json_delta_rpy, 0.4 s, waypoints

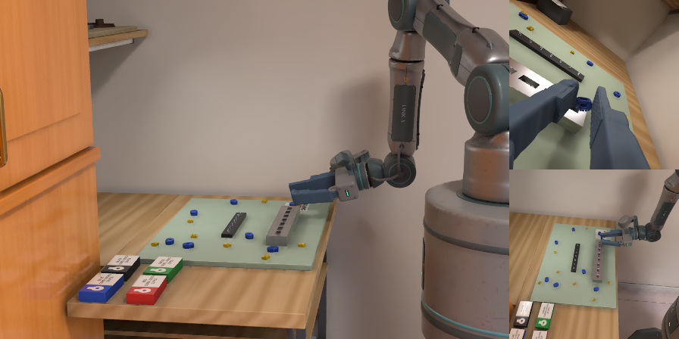R 563 -269 75, 93 29 -23, 35 -88 32, 22. Base. Camera -234 1508 536, 44 -87 -21, -89 -45 -1

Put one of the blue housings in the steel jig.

{"arm": {"position": {"x": 6.0, "y": 6.0, "z": -12.0}, "rotation": {"roll": 15.1, "pitch": 4.2, "yaw": -12.9}, "grip": 0.20}}
